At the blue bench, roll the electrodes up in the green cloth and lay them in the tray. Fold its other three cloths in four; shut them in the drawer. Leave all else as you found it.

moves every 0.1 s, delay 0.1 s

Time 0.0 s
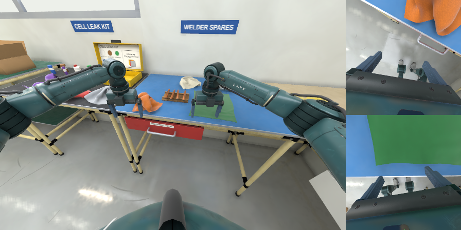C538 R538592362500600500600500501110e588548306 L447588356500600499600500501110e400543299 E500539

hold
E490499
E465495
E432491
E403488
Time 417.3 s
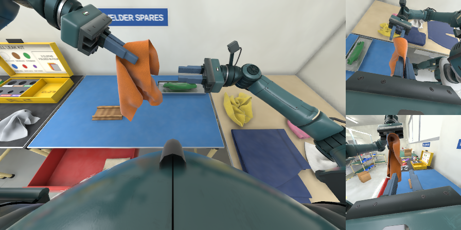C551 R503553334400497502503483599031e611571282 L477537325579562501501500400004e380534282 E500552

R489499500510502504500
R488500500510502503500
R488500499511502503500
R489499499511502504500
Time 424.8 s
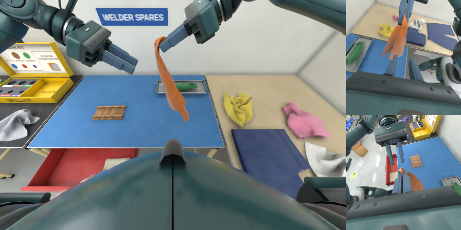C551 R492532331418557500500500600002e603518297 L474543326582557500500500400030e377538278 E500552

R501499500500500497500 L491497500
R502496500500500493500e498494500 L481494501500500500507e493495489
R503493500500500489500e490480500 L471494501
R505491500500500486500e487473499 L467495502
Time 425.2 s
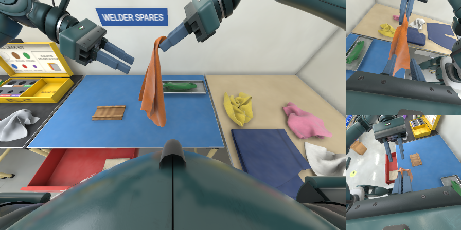C551 R492532331420561500499499600002e601516297 L470541326582557500500500400040e376537276 E500552

R506490499500500485500e484473499 L473501503500500497500
R506490500500500484500 L480508504500500493500
R506490500500500485500 L486519505500500491500
R506490500500500485500 L488528505500500490497
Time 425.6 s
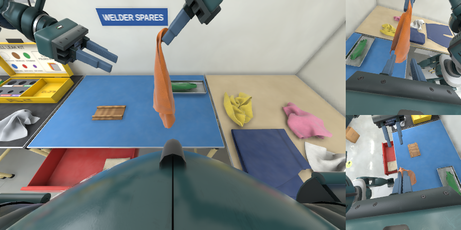C551 R495527331438578500499499600002e593503297 L457543328586551501501500400040e372540267 E500552

R506491500499500486500 L492534506500500491500
R505492500500500488500 L494536506500500492500
R504494500500500491500 L497531505500500494500
R503496500500500494500 L499523503500499496500
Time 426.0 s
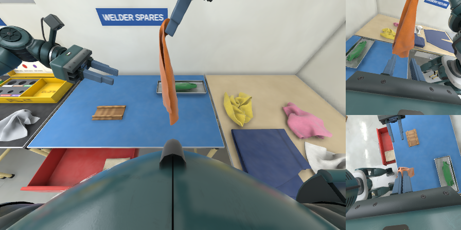C551 R498524331452588500499500600002e588498297 L454555330591541500500500400037e371544264 E500552

R501497499500500497500 L501512501
R500499500
L500500500
hold
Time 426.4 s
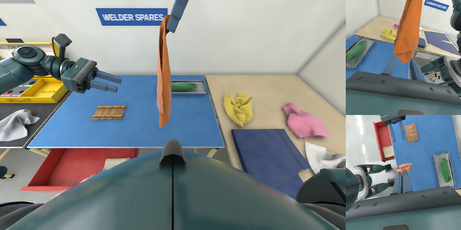C551 R498522331457590500500499600002e585496297 L454561331593538501501500400037e370546263 E500552

hold
hold
hold
hold
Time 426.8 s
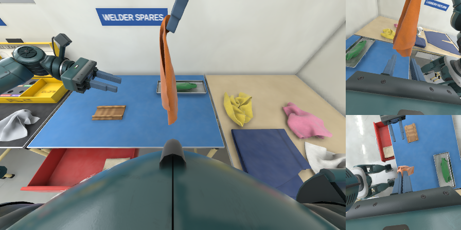C551 R498523331457590500500499600002e585496297 L454561331593538501501500400037e370546263 E500552

hold
hold
hold
hold
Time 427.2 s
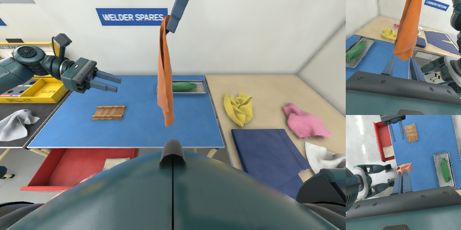C551 R498523331457590500500499600002e585496297 L454561331593538501501500400037e370546263 E500552

hold
hold
hold
hold
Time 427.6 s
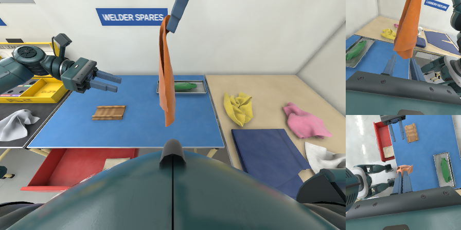C551 R498523331457590500500499600002e585496297 L454561331593538501501500400037e370546263 E500552

hold
hold
hold
hold
